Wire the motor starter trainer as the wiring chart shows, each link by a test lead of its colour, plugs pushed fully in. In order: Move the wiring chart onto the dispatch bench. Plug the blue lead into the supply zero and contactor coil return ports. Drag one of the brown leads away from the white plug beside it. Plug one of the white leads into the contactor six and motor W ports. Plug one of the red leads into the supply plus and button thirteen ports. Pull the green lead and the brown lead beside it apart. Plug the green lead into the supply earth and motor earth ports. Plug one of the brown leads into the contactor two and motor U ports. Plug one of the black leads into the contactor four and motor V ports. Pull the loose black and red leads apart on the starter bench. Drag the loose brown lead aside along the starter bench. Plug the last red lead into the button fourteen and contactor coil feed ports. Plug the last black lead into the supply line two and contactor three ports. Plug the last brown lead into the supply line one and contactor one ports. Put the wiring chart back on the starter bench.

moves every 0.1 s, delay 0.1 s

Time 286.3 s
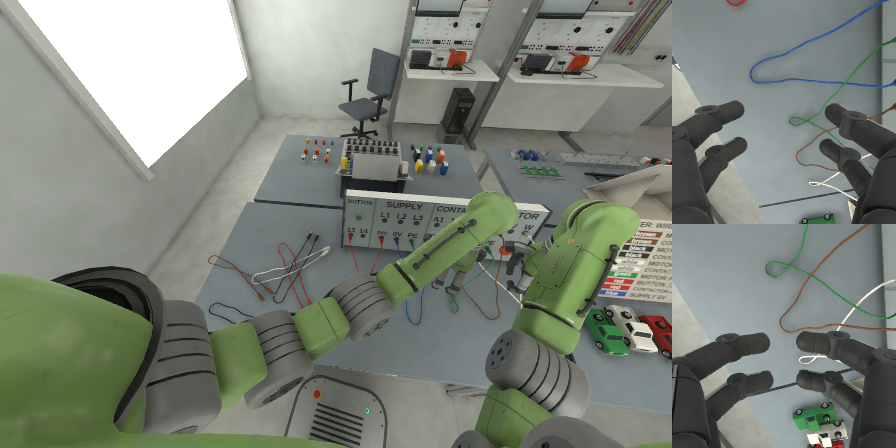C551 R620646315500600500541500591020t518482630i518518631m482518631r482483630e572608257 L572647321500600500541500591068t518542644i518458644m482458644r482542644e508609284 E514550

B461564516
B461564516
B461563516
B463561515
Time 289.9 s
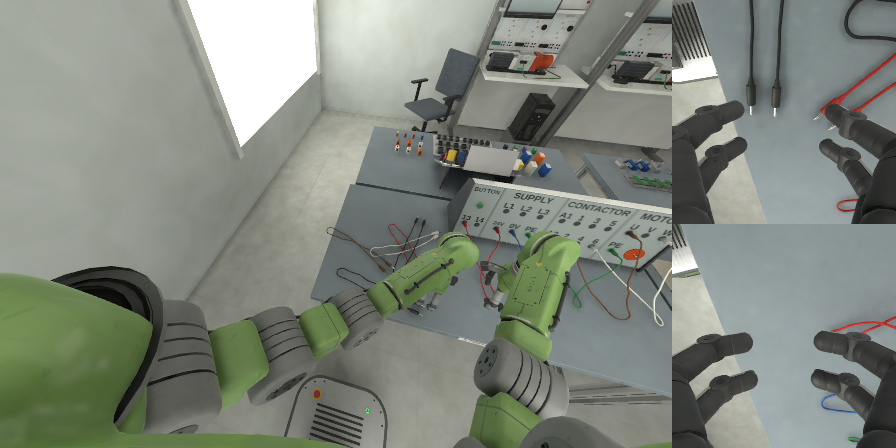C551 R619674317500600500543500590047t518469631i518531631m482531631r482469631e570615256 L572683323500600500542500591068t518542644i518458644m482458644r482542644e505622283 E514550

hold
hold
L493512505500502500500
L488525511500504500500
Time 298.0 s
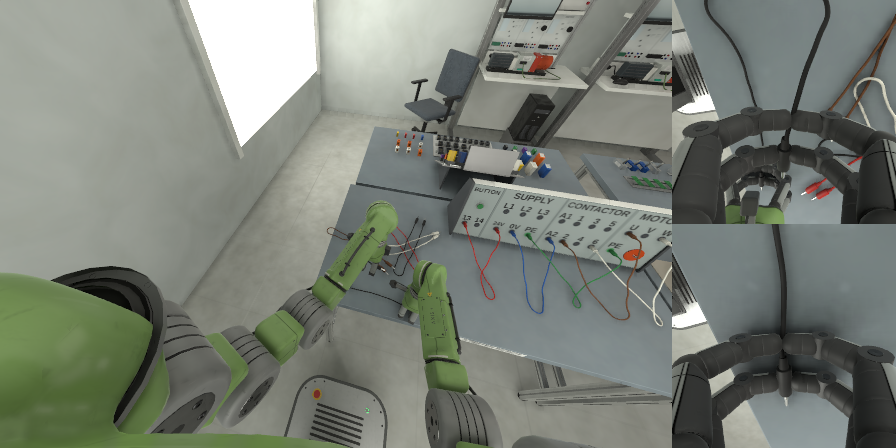C551 R561706317500600500548500588000t518492628i518506628m482512628r482489628e550633241 L527677345500600500543500590000t518511628i518498628m482490632r482512633e480633286 E514550

R500481500t500507497m500487494r500513494
R502470499500499500500i500488493 L500498498500498500500
R512463495500492500500 L504492489500487500500
R525459492500484500500t500507496m500486493r500514493 L509485479500473500500
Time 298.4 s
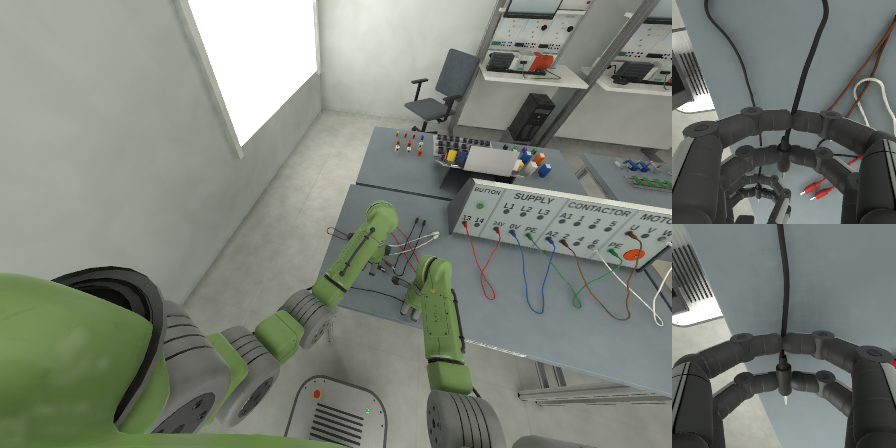C551 R562698317500600500546500589000t518492629i518506629m482512629r482488629e550631240 L527677344500600500540500592000t518511628i518498628m482490632r482512633e480633286 E514550

R539462487499474500500e506479500 L512480472500465500500e502496494
R550467484499467500500 L513479470500462500500
R557471483499464500500 L514479470500461500500
R558473483499463500500 L514479470499460500500i500510494
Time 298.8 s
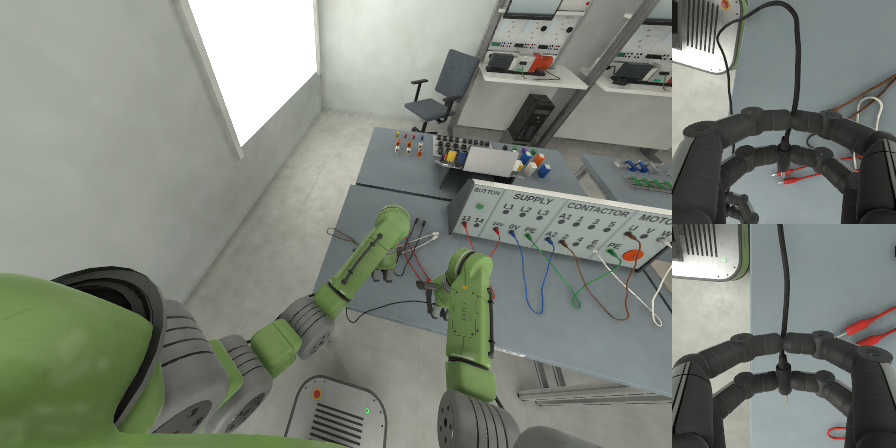C551 R579683312499600500509500600000t518493629i518506629m482511629r482488630e552624239 L532669333500600501491499600000t518511628i518499628m482490632r482512633e481631282 E514550

R558472483500462499500e516500509 L514478471499460500500
R557472481500462499500 L513479471499460500500
R556472479499463499500 L513479470499460500500
R555471476499463499500e522491509 L514478470499460500500
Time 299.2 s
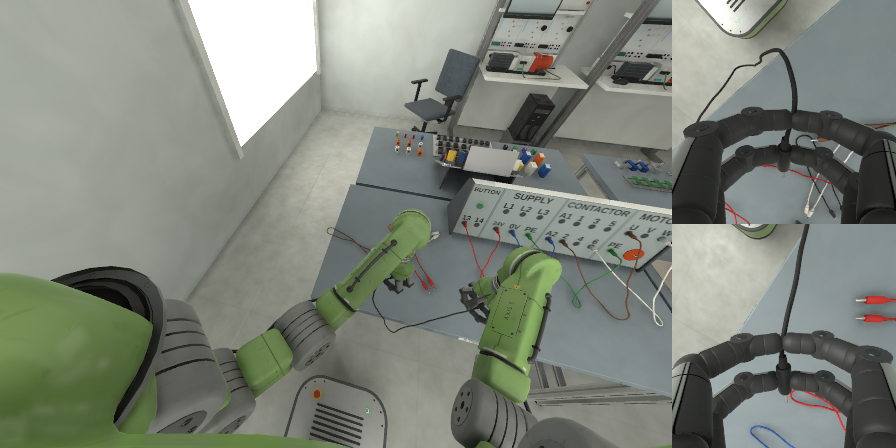C551 R603672305499600501456499590000t518492629i518506629m482511629r482488630e558621242 L538660321500600501438500578000t518511628i518499628m482490632r482512633e481624276 E514550

R553471472500463499500 L513478470499461500500
R551471469500462499500 L513478470499461500500
R548470466499462499500e525490503 L513479470499461500500t500493497
R546469463499463499500e526493502 L512479471500462500500e503486495
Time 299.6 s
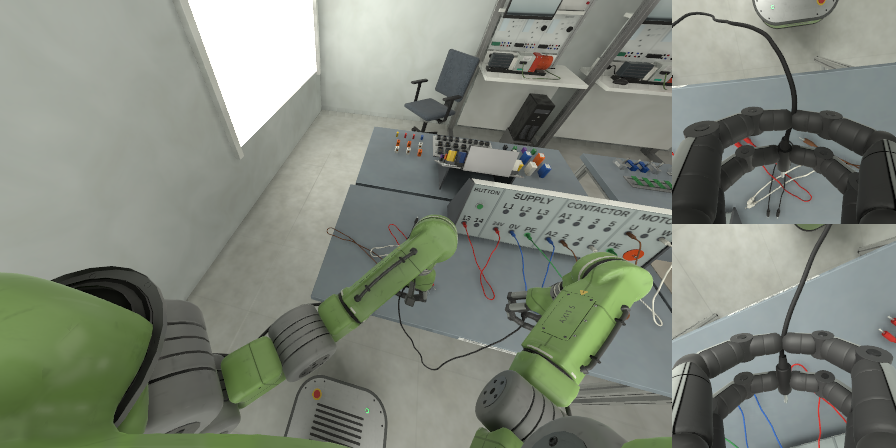C551 R625660293499600501416499554000t518492629i518506629m482511629r482488630e566614244 L544651309500600501405500532000t518511629i518499628m482490632r482512633e481614271 E514550

R543468462500463499500 L507486481500475500500r500478487
R539469461500464500500e524481496 L503494492499490500500m500520488
R525479473499476499500e517490498 L499499498499498500500i500511493
R509491489 L498500500
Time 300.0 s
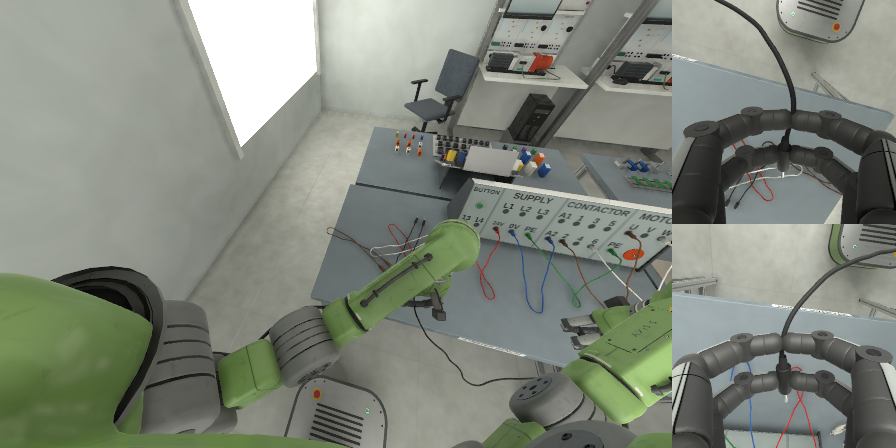C551 R643648278499600501400499507000t518492629i518506629m482511629r482488630e577608244 L547646303500600500400500503000t518510629i518499628m482490632r482512633e483609269 E514550

hold
Ri500487492
R498498500
hold
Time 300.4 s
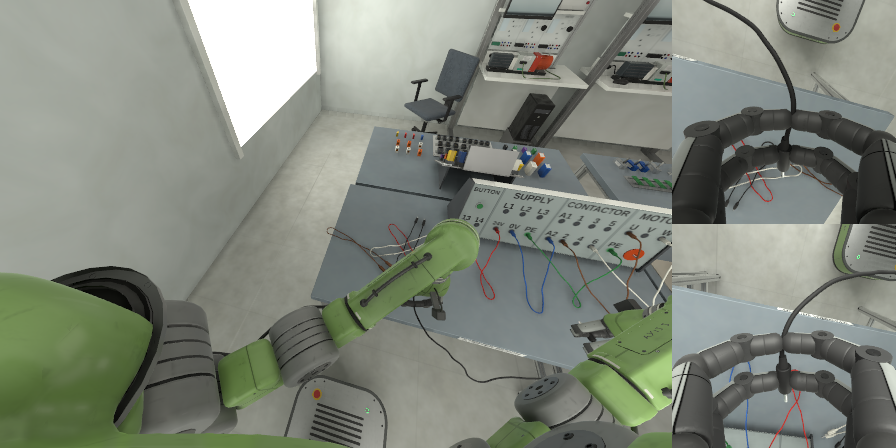C551 R644647277500600500400500503000t518493629i518506629m482511629r482488630e578608243 L547646303500600500400500503000t518510629i518499628m482490632r482512633e483609268 E514550

hold
L499499498
hold
Rr500515492
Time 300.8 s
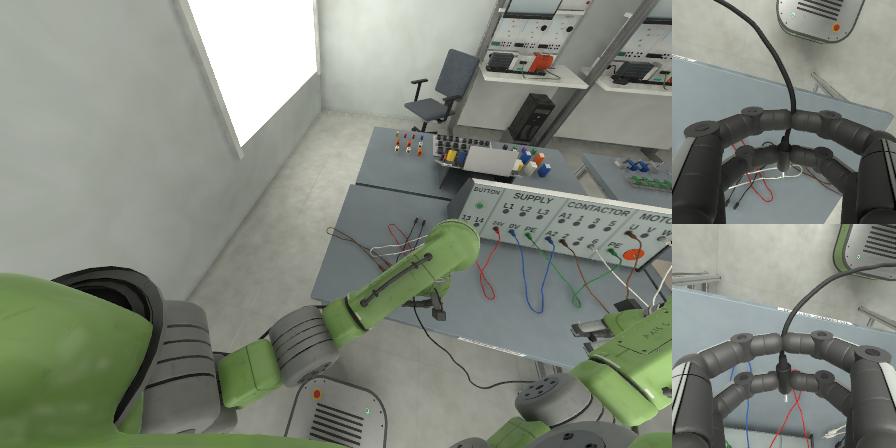C551 R644647277500600500400500503000t518493629i518506629m482511629r482488630e578608243 L547646303500600500400500503000t518510629i518499628m482490632r482512633e483609268 E514550

hold
hold
hold
Lm500521488
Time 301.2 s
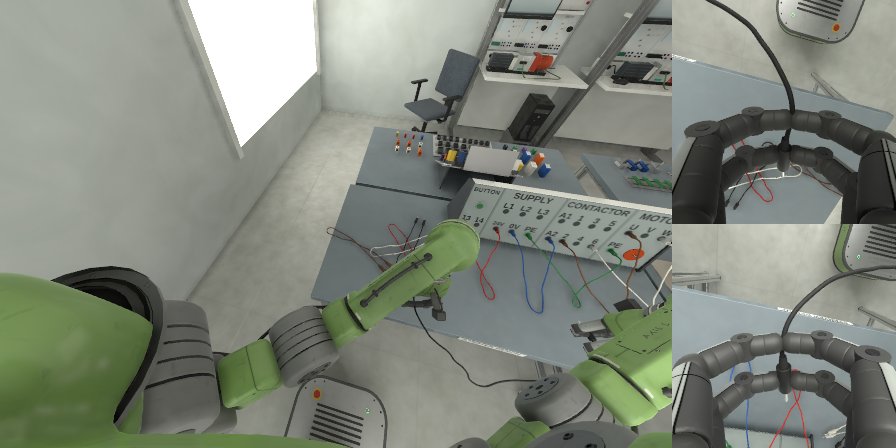C551 R644647277500600500400500503000t518493629i518506629m482511630r482489630e578608243 L547646303500600500400500503000t518510629i518499628m482490632r482512633e483609268 E514550

Rt500508496
hold
B501499500
Rm500486492 B501498499
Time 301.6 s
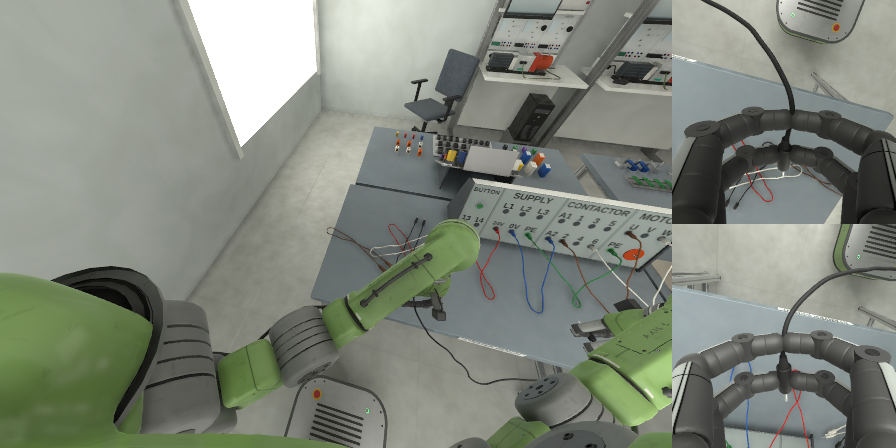C551 R644647277500600500400500503000t518493629i518506630m482511630r482489630e578608243 L547646303500600500400500503000t518510629i518499628m482490632r482512633e483609268 E514550

Lt501493496 B502496499
B503495499
B504494499
B504493498
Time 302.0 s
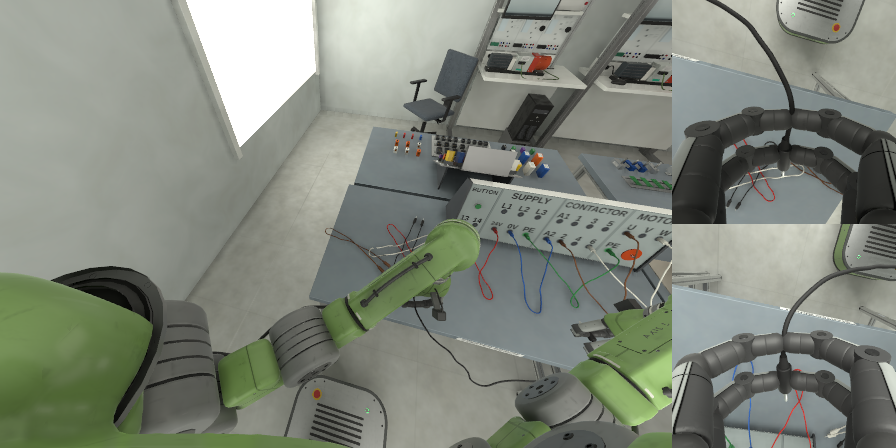C551 R644647277500600500400500503000t518494629i518506630m482511630r482489630e578608243 L547646303500600500400500503000t519510629i518499628m482490632r482512633e483609268 E514550

B505492498
B505491498
B505491498
B505490498
